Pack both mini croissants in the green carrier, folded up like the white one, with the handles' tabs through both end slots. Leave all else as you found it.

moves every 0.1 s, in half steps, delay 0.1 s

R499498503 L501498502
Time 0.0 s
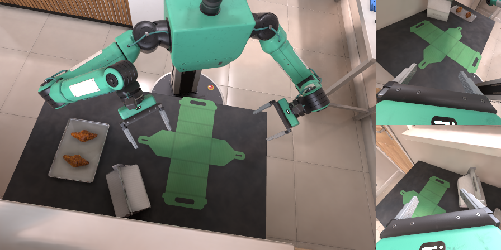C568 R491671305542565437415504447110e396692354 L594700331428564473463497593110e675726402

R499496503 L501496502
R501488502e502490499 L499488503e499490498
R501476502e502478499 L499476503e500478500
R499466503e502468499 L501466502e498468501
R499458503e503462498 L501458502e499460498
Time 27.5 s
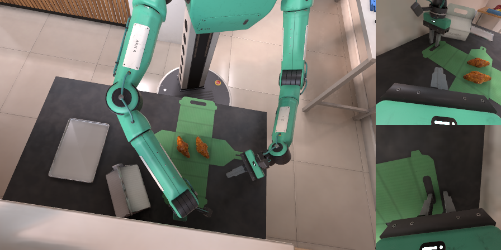C568 R518737257500600500488500401027e467655332 L563719283419547466462500592000e637699390

R499506503498500501486 L501498502
hold
hold
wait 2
R499504498
R499502498
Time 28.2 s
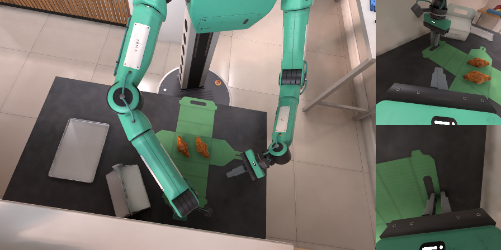C568 R518737257500600500488500401014e468656332 L563719283419547466462500592000e637699390

R500498500497500499497
R500494500493500500496
R500484500488500500509
R499474506485500503490 L497498502
R501464513479500504500 L482506497
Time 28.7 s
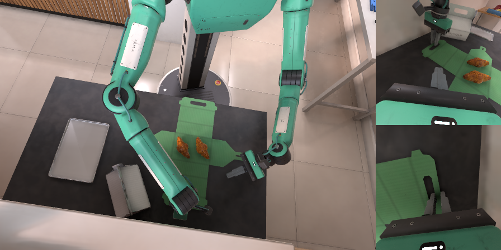C568 R518736257499600494488494401013e465655332 L563719283419547466462500592000e637699390

R503456524473500503500 L465516489
R506454534473500503500 L450526482
R503472527 L465518487
hold
R502498503500500500500 L506498501
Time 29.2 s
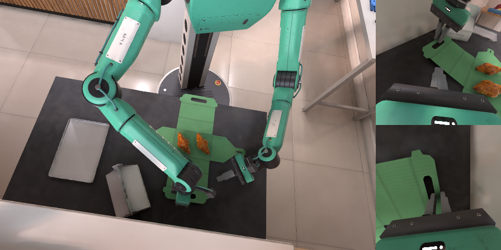C568 R518727262497597476488476404012e451650335 L554723280418547466462500593000e630698387

hold
hold
L494510490
L488526474
L480536461
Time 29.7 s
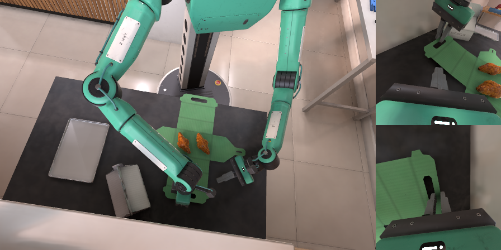C568 R519727263497597476488475404012e451650335 L553725278418547466462500592000e629698386

L475540457
L466526462
L461512473
L465502482500500500500
R502496503 L475498490
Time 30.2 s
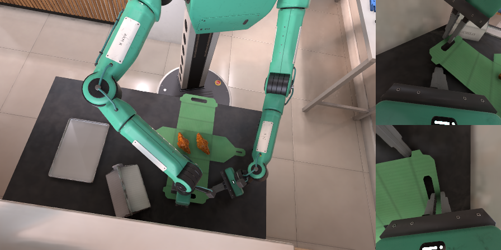C568 R518727262497597476488476404012e451650335 L544733267418547467462500593000e615689375

R503492508497500499500 L487494499
R504486514494500502500 L496492512
R504480521491500501500 L498488523
R506476527488500500500 L498484530
R503476531489500502500 L499484532
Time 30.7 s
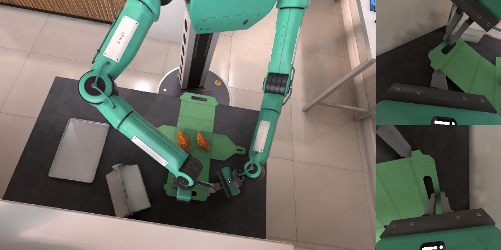C568 R519724265497596471488470405012e448649336 L541732269418547467462500593000e613689375

R505478530491500501500 L499486532
R505482523494500502500 L498490523
R504488514496500500500 L500494514
R505492508 L500496507
hold
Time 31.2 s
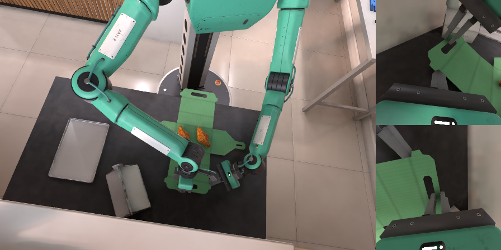C568 R519720271495593464489464407012e444648338 L541729274418547467462500593000e618694380

R504496502 L499498503
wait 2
L498498504
L496498505
L494494506
R504498502499500498510 L496492505
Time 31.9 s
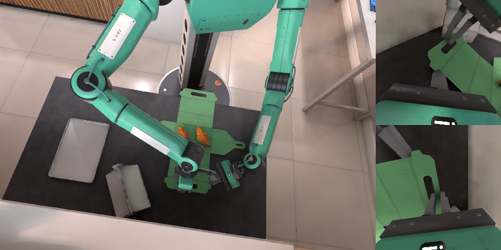C568 R519720271495593464489464407012e444648338 L541729275418547467462500593000e619695381

R503504498499502498507
R501512494499500498500
R503516493499496487500
R504514495497490473500 L501496502
R503506498496488467500
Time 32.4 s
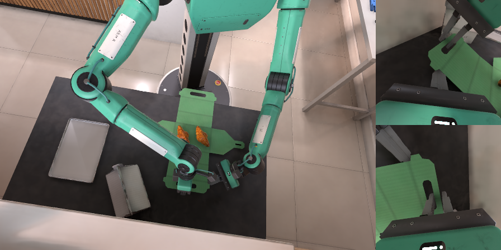C568 R520723270503593464489464407019e443649339 L540729275418547467462500593000e618695381

R504500500494486466497
R506498501494486466500
R506496501494488468497
R504496502497492481500
hold
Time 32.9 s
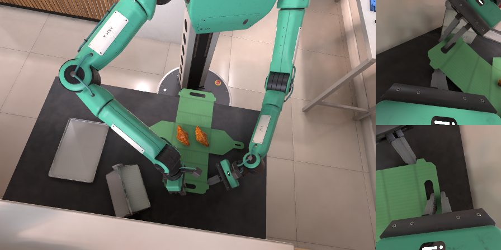C568 R521724269535586462489464407014e432652347 L540728275418547467462500593000e618695381

R503496501499500498497
hold
R499498503500500500496
R499498503500500500509
L505496504
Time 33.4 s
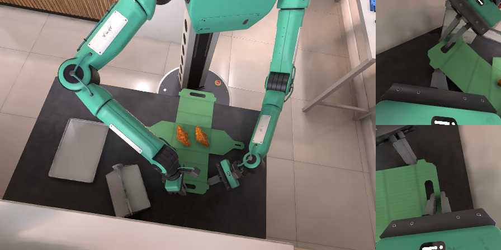C568 R521724269537585462489464407013e431653348 L540728275418547467462500593000e618695381

L525492513
L548486524e534516523
L567480538
L571472552
L557466570491502497500
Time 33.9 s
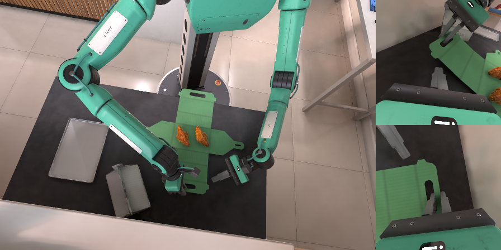C568 R521724269537585462489464407013e431652348 L551725281418547466462500592000e627698386

L536460586484504494500
L520462594480504491500
L514468596476504489500e551526572
L510480601474506488500e545524578
L508488602475506490532e544518579
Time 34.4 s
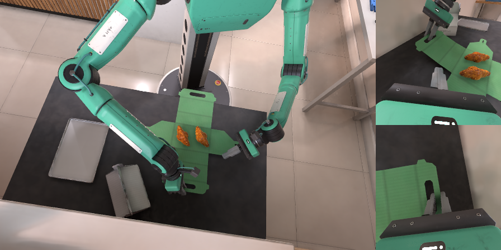C568 R521724269537585462489464407013e431653348 L559717305422548460465520592000e646706405

L510494601475506490500e540514581
R502498503 L511498602475506490500
L508500602475506490500
L508502602476506489500
L507504600475506487500
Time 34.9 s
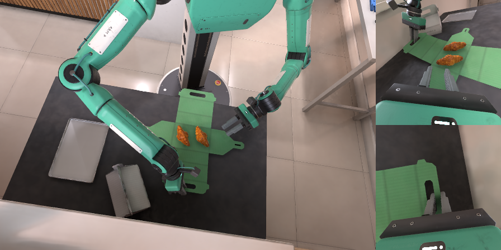C568 R521724269537585462489464407013e431653348 L562716332424545453473544585032e658710429

L504506599474506488500
L498510601475504490500
L491512601476504489500
L486516600475506487500
L480520598475506487500
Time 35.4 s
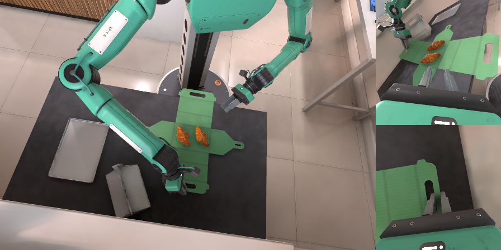C568 R521724269537585462489464407013e431653348 L562719360427541446483566573032e664708455

L476522596475504490500e468496613
L472524594475504490500e445494628
L470524593476506489500e441484626
L469526592475506487500e447474613
L469532574474504488500e455476586
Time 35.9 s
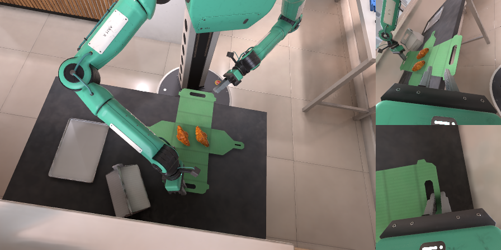C568 R521723269536585462489464408013e431653348 L554725385428536440495583556032e654705487

L470534550475504490500e467486552
L479530511479504490500e478506510
L487522480482504490500e485518481
L496512479490502495500
hold
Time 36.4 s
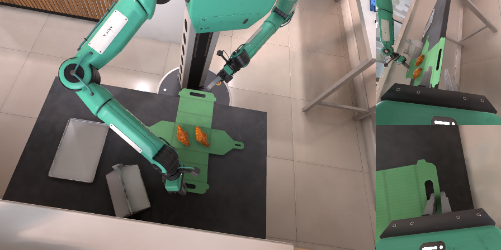C568 R521724269537585462489464407013e431653348 L549733391429530436504593538032e646704498

hold
hold
L498512478e488516481
L495524456e482528461
L495522451e488528455
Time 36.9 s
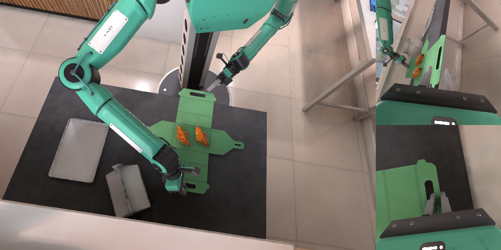C568 R521724270536585462489464408013e431653348 L548735387429529436504593537032e645705496

L495508463e492520465
L497470473e479514490
L499436484499500498468e467508507
L500440493e472504511
L500462496500500500500e480502506
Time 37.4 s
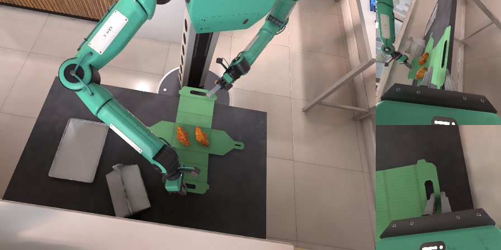C568 R521724269537585462489464408013e431653348 L547729379429530436505593537017e640710490

L500474496507500500500e475506502
R502496503 L500476493516500499500e461510502
R503484515498502501500 L499472491525500498500e444516494
R503470527498502501509 L499466487531500497500e433522477
R506458534503500498500 L498464482534500494500e429528456
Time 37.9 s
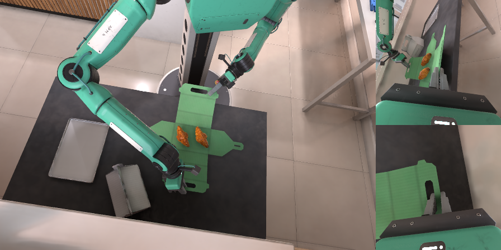C568 R521722271536585461488463408014e431652348 L547722376430540441506586550001e630712491

R508452538512500497500 L498462478537500495500e432532432
R510450541524500497500 L497462473538500497500e438534411
R510450546530500495500 L497462469538500497500e441532398
R509452547531500497497 L497464466537500495500e444524386
R508456550531500497500 L494466466537500495500e453518378
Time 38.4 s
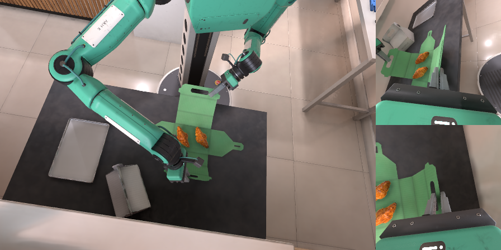C568 R523709282538589476487480403013e427647349 L546712369432561459510563577001e612720473

R509460551526500495500 L494470466537500495500e483510366
R509468547519500497497 L497474469536502496500e510504368
R506480527 L501484483522502498500e514498418
L501494497e504498473
R500496504500500500500 Le502500496
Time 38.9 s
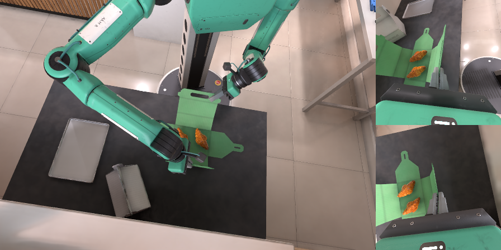C568 R524702291540591492487497401003e426643349 L545706362435573478512538591001e608723443

hold
hold
R505488518503500501495 L498490478516500499500e508492435
R507478536504498500500 L496480457531500497500e518482379
R506480534 L496478457536500496500e518474377
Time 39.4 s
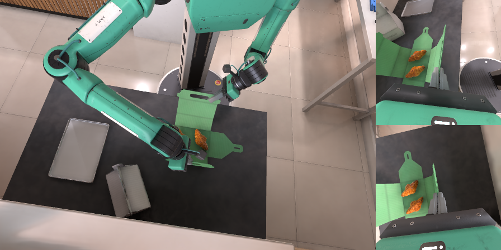C568 R524700294540591494487499401000e425643350 L544704359436575484512531594001e609722438

R504486533500500500500 L496484464534500494500e514472396
R508490545485500503500 L495488458533500496500e517466401
R508496557472500504500 L494492447528500496500e526458400
R508500557466500506500 L495496437518500498500e538456407
R507500548466500506500 L494498432504500500527e541458424
